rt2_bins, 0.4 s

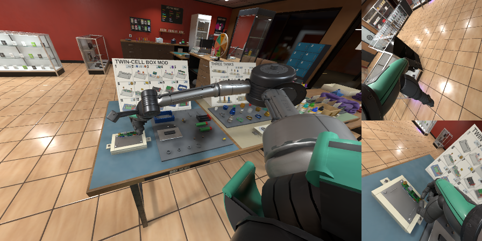R 535 -194 37, 6 1 -100, 100 -4 6, 0, tips 17 36 106, 19 55 108, 7 44 72, -10 41 65, -21 40 59. L 477 359 298, 0 0 -100, -85 -53 0, 96, tips 15 12 123, 21 -106 124, 4 -106 125, -13 -107 122, -28 -104 102. Base. Head -40 30. Camera 130 -59 400, 59 -56 -59, -64 -76 9

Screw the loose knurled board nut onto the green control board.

0 128 128 128 128 128 128 243 127 122 129 128 135 129 128 128 128 128 128 128 128 128 128 128 128 128 128 128 128 0 128 128 128 128 128 128 128 128 128 128 128 128 128 128 128 128 128 128 128 128
